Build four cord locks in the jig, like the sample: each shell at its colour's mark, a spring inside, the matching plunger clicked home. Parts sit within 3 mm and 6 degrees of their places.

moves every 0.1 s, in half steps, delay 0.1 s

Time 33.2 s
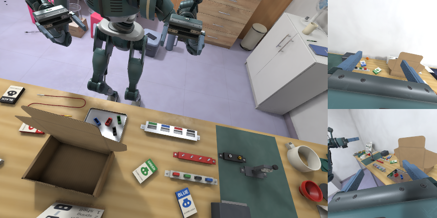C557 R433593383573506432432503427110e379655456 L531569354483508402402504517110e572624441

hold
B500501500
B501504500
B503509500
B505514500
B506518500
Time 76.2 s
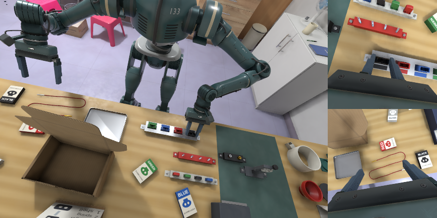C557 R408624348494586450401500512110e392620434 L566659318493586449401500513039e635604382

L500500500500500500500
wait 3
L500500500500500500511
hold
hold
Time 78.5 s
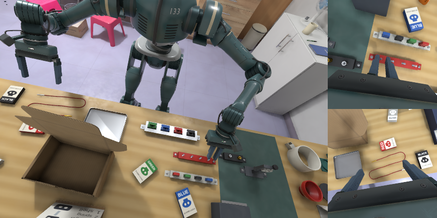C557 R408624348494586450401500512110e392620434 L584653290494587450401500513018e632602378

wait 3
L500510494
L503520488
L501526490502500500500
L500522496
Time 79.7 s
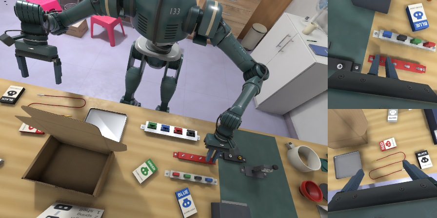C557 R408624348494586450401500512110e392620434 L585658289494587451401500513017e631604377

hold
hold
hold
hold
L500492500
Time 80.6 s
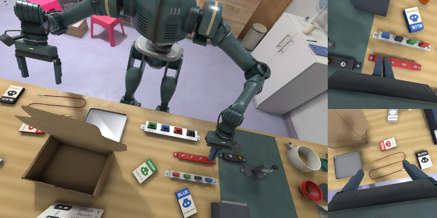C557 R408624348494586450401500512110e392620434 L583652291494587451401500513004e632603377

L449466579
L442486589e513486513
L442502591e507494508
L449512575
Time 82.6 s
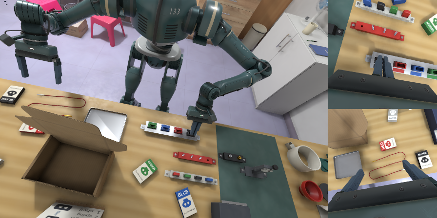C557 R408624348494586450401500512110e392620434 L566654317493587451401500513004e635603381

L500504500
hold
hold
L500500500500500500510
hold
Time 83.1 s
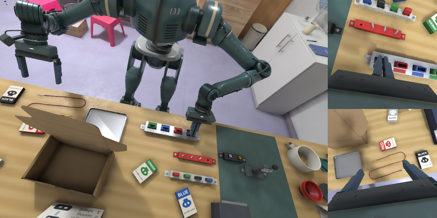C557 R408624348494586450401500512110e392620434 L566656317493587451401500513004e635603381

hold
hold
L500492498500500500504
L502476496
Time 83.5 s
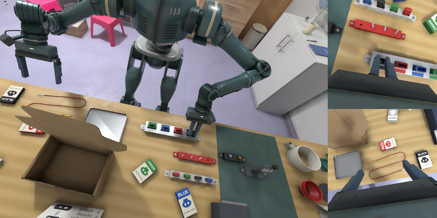C557 R408624348494586450401500512110e392620434 L566656317493587451401500513018e635603381

L507462480
L515454453
L523460427500500498500
L528478412
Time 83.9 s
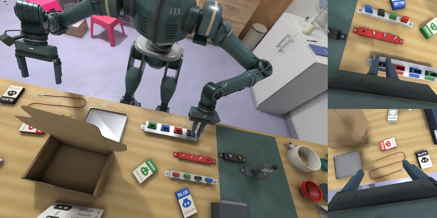C557 R408624349494586450401500512110e392620434 L567649313493587451401500513018e634601380

L530502410
L525522419
L520534441
L512538465
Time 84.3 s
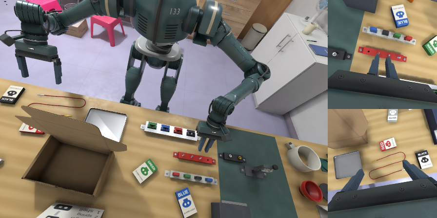C557 R408624348494586450401500512110e392620434 L573649293494587451401500513018e629604374

L507530484
hold
L500504500
hold
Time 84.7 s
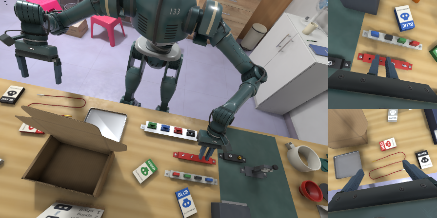C557 R408624348494586450401500512110e392620434 L575654290494587451401500513018e628605373

hold
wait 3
L498508500
L498518500
L498522502
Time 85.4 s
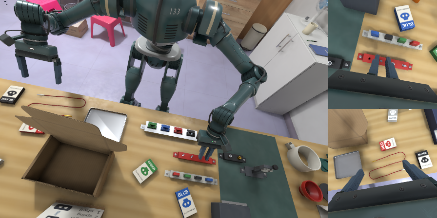C557 R408624348494586450401500512110e392620434 L575654290494587451401500513018e628605373

L500518500
L500512500
hold
hold
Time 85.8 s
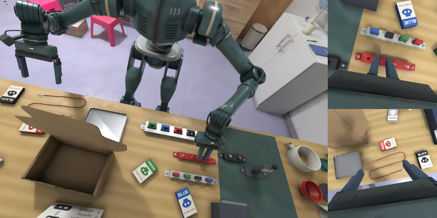C557 R408624348494586450401500512110e392620434 L574658290494587451401500513018e627607373

L500498500500500502482
hold
hold
hold
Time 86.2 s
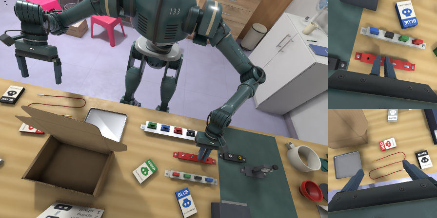C557 R408624348494586450401500512110e392620434 L574658290493587451401500513007e627607373

hold
hold
L500498500
L500488500
L498472502
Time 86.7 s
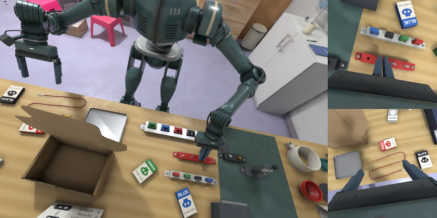C557 R408624348494586450401500512110e392620434 L574658290493587451401500513004e627607373

L487456515
L474450534e506478498
L457456553
L444468567
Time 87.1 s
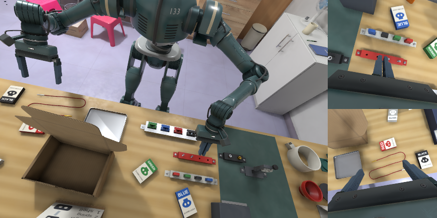C557 R408624348494586450401500512110e392620434 L571649295493587450401500513004e629604373

L437484574
L437494576
L439506574
L446512565
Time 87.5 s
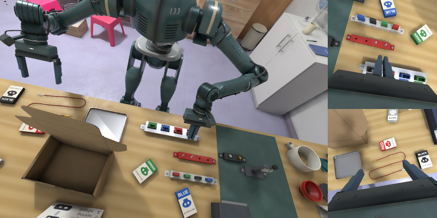C557 R408624348494586450401500512110e392620434 L556646312493587451401500513004e627605372

L459518548
L474518530
L487512515
hold
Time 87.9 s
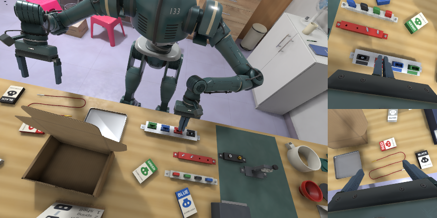C557 R408624348494586450401500512110e392620434 L550649319493587451401500513004e624608371

hold
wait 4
L500510498
L502520498
L502524500
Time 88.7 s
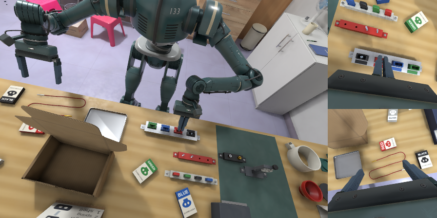C557 R408624348494586450401500512110e392620434 L550650320493587451401500513004e624608371

L500520500
L500520500
L500518500
L500512500
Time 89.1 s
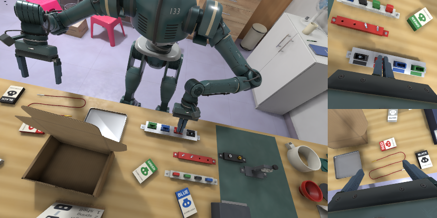C557 R408624348494586450401500512110e392620434 L550655319494587451401500513004e624610372

hold
hold
hold
L500500500500500498510
hold
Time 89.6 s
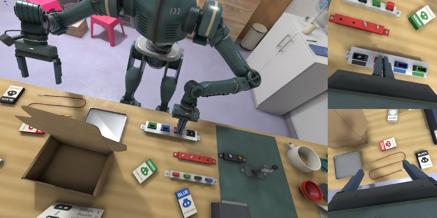C557 R408624348494586450401500512110e392620434 L550656319493587451401500513004e624611372

hold
hold
L500490498500500502504
L502476494
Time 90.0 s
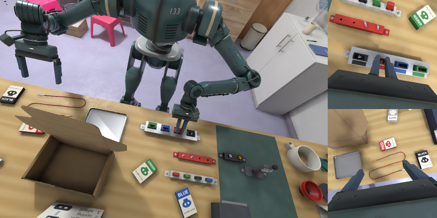C557 R408624348494586450401500512110e392620434 L550656319494587451401501513014e624611372

L511462479
L525454451
L539460426500500498500
L546478413e502476492
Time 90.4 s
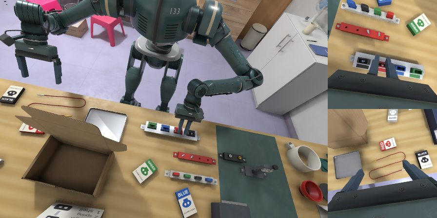C557 R408624348494586450401500512110e392620434 L552649314493587451401500513018e625607371

L546502411
L543522419
L532534438
L518538463
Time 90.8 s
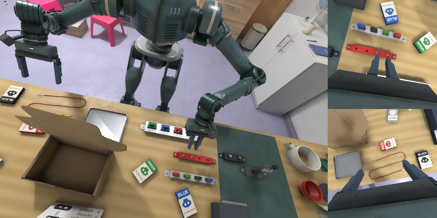C557 R408624348494586450401500512110e392620434 L563649295494587451401500513018e624605369

L509530483
hold
L500504500
hold
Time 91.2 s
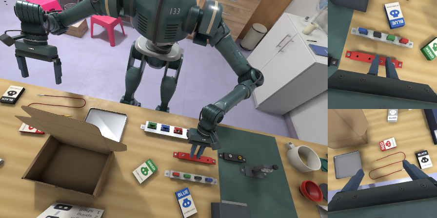C557 R408624348494586450401500512110e392620434 L565654291494587451401500513018e623606369

L500500500
hold
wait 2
L500510500
L500518500
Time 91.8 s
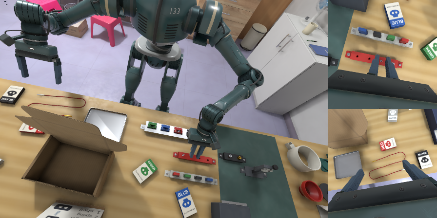C557 R408624348494586450401500512110e392620434 L565654291494587451401500513018e623607369

L500522502
L500518502
L500512500
hold
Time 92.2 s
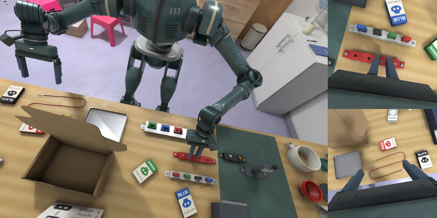C557 R408624348494586450401500512110e392620434 L565658291494587451401500513018e623608370

hold
L500500500500500500482
hold
hold
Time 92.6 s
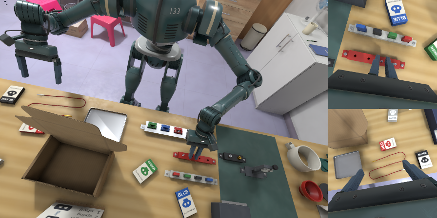C557 R408624348494586450401500512110e392620434 L565658291494587451401500513011e623608370

hold
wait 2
L500496500
L500484500
L496468504
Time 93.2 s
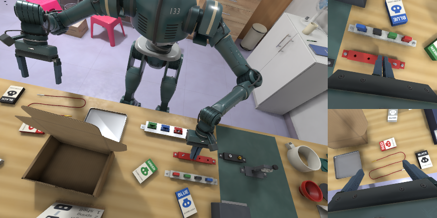C557 R408624348494586450401500512110e392620434 L565658291494587451401500513004e623608370

L481454519
L464450538
L444458557
L429472570
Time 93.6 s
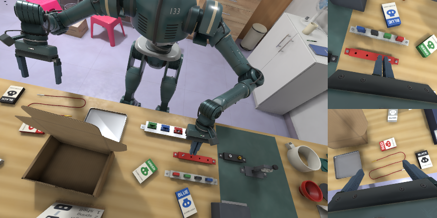C557 R408624348494586450401500512110e392620434 L559648297494587451401500513004e622606368

L425486575
L425496575e469510478
L427506574
L434510566
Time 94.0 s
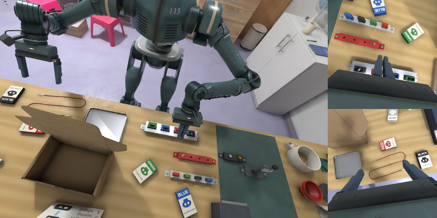C557 R408624348494586450401500512110e392620434 L546646311494587451401500513004e618608365

L449516551500502502500
L468518532
L485514515500500500500
hold
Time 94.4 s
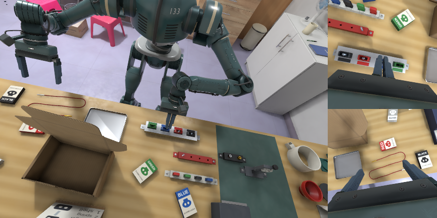C557 R408624348494586450401500512110e392620434 L534649322493587451401500513004e611612362

hold
hold
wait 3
L500508498
L498518498
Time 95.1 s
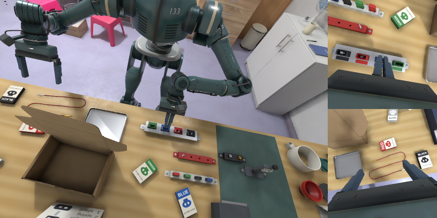C557 R408624348494586450401500512110e392620434 L534649322494587451401500513004e611612362

L498522498
L498522500
L500520500
L500518500
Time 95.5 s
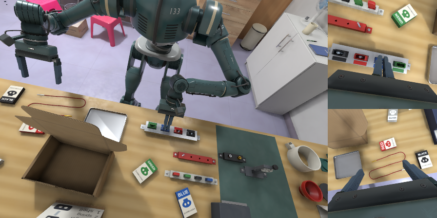C557 R408624348494586450401500512110e392620434 L534653322494587451401500513004e611614363

L500512500
hold
hold
hold
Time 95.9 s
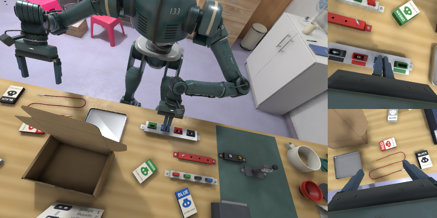C557 R408624348494586450401500512110e392620434 L534656322494587451401500513004e611615363

L500500500500500500510
hold
hold
hold
L502490498500500500504
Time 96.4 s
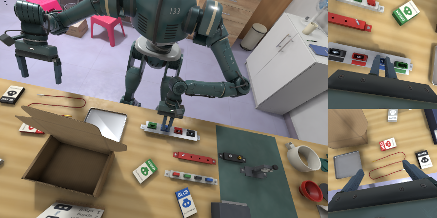C557 R408624348494586450401500512110e392620434 L534656322494587451401500513014e611615363

L504474494
L518460475
L537454448
L553462425
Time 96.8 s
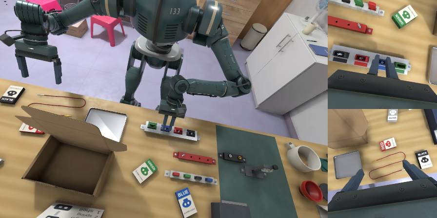C557 R408624348494586450401500512110e392620434 L536650318494587451401500513018e613611363

L562478412
L564500410
L559520418
L546534437
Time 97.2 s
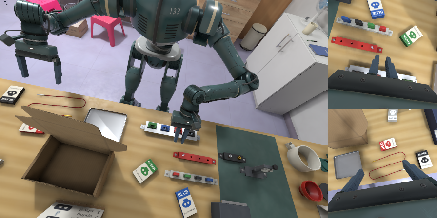C557 R408624348494586450401500512110e392620434 L549647300494587451401500513018e618607365

L529538460
L513530481
L504516494
L500504500
